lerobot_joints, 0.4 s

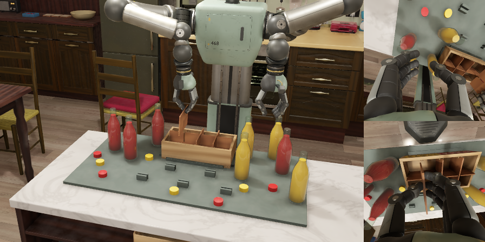R joints 108 37 -109 133 -70 4 96, 382 -124 207, 1 8 -100, 2 100 8, 0, tips 0 -10 144, 23 7 146, 0 7 146, -23 7 146. L joints 125 41 -123 116 -70 20 -94, 482 220 270, 0 0 -100, 26 -97 0, 22, tips 0 21 145, 23 -19 147, 0 -19 147, -23 -19 147. Torso joints 852. Base. Camera 1870 228 824, -89 -22 -41, -25 97 1
{"right_j1.pos": 108.3, "right_j2.pos": 37.1, "right_j3.pos": -109.0, "right_j4.pos": 133.5, "right_j5.pos": -70.0, "right_j6.pos": 4.3, "right_j7.pos": 95.9, "right_grip.pos": 0, "right_thumb_x.pos": 0.0, "right_thumb_y.pos": -9.6, "right_thumb_z.pos": 144.0, "right_index_x.pos": 23.0, "right_index_y.pos": 7.1, "right_index_z.pos": 146.0, "right_middle_x.pos": 0.0, "right_middle_y.pos": 7.2, "right_middle_z.pos": 146.0, "right_ring_x.pos": -23.0, "right_ring_y.pos": 7.3, "right_ring_z.pos": 146.1, "left_j1.pos": 125.1, "left_j2.pos": 40.7, "left_j3.pos": -123.2, "left_j4.pos": 115.9, "left_j5.pos": -70.5, "left_j6.pos": 19.5, "left_j7.pos": -94.0, "left_grip.pos": 17, "left_thumb_x.pos": 0.0, "left_thumb_y.pos": 20.6, "left_thumb_z.pos": 144.8, "left_index_x.pos": 23.0, "left_index_y.pos": -18.7, "left_index_z.pos": 146.6, "left_middle_x.pos": 0.0, "left_middle_y.pos": -19.1, "left_middle_z.pos": 146.7, "left_ring_x.pos": -23.0, "left_ring_y.pos": -19.1, "left_ring_z.pos": 146.6, "t1.pos": 852.5, "forward.pos": 0.0, "left.pos": 0.0, "turn_left.pos": 0.0}

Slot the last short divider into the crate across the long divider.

{"right_j1.pos": 106.8, "right_j2.pos": 38.1, "right_j3.pos": -109.7, "right_j4.pos": 134.1, "right_j5.pos": -68.2, "right_j6.pos": 1.4, "right_j7.pos": 96.1, "right_grip.pos": 0, "right_thumb_x.pos": 0.0, "right_thumb_y.pos": 2.3, "right_thumb_z.pos": 138.1, "right_index_x.pos": 23.0, "right_index_y.pos": 1.0, "right_index_z.pos": 143.3, "right_middle_x.pos": 0.0, "right_middle_y.pos": 1.0, "right_middle_z.pos": 143.4, "right_ring_x.pos": -23.0, "right_ring_y.pos": 0.5, "right_ring_z.pos": 143.3, "left_j1.pos": 125.1, "left_j2.pos": 40.7, "left_j3.pos": -123.2, "left_j4.pos": 115.9, "left_j5.pos": -70.4, "left_j6.pos": 19.4, "left_j7.pos": -94.0, "left_grip.pos": 18, "left_thumb_x.pos": 0.0, "left_thumb_y.pos": 20.8, "left_thumb_z.pos": 144.7, "left_index_x.pos": 23.0, "left_index_y.pos": -18.8, "left_index_z.pos": 146.5, "left_middle_x.pos": 0.0, "left_middle_y.pos": -18.5, "left_middle_z.pos": 146.6, "left_ring_x.pos": -23.0, "left_ring_y.pos": -19.2, "left_ring_z.pos": 146.5, "t1.pos": 853.0, "forward.pos": -0.2, "left.pos": -0.1, "turn_left.pos": 0.0}
